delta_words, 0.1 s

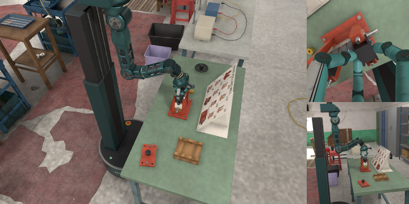R 144 1055 992, 2 100 -6, -98 1 -20, 24, tips 0 -11 148, 34 19 153, -10 6 150. Base. Camera 1233, -2 75 66, 100 2 0

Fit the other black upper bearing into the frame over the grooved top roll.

R down 10 away 1 tipaway 0 close 15t500505498i480489493m511494493 B500500500
